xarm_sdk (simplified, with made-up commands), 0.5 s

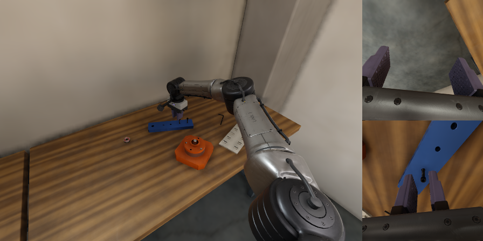R 387 -769 946, 0 0 -100, 90 -44 0, 21. L 517 82 1158, 0 0 -100, 0 -100 0, 94. Base. Head -75 40. Camera 182 -82 1517, 20 -74 -65, -97 -26 0
right.set_servo_cartesian([386.7, -769.3, 946.3, -180.0, 0.2, 63.7])
right.set_gripper_position(194)
left.set_servo_cartesian([517.2, 82.2, 1158.1, -180.0, 0.0, 0.0])
left.set_gripper_position(850)
base.move(0.0, 0.0, 0.0)
head.move(-75.0, 40.2)

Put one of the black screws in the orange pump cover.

right.set_servo_cartesian([386.1, -769.8, 927.9, -180.1, 0.3, 63.6])
left.set_servo_cartesian([517.1, 82.0, 1158.2, -180.0, 0.0, 0.0])
